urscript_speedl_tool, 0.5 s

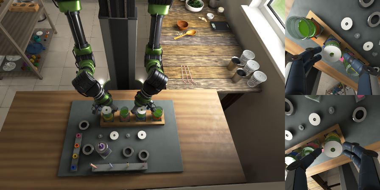R -144 801 375, 0 100 0, -95 0 31, 55, tips 0 -37 145, 12 35 146, -12 35 146. L 44 801 379, 0 100 0, -79 0 -61, 55, tips 0 36 145, 12 -35 146, -12 -36 146. Base. Camera 1808, 5 86 51, 100 -6 0

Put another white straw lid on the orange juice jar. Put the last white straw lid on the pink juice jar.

speedl(in_tool([0.047, -0.038, -0.064, 0.00, 0.00, -0.36]), a=5) # right
rq_move(144) # right
set_thumb([0.000, 0.000, 0.000]) # right
set_index([0.000, 0.000, 0.000]) # right
set_middle([0.000, 0.000, 0.000]) # right
speedl(in_tool([0.052, 0.035, -0.064, 0.00, 0.00, 0.16]), a=5) # left
rq_move(143) # left
set_thumb([0.000, 0.000, 0.000]) # left
set_index([0.000, 0.000, 0.000]) # left
set_middle([0.000, 0.000, 0.000]) # left
set_base([0.000, 0.000, 0.000])
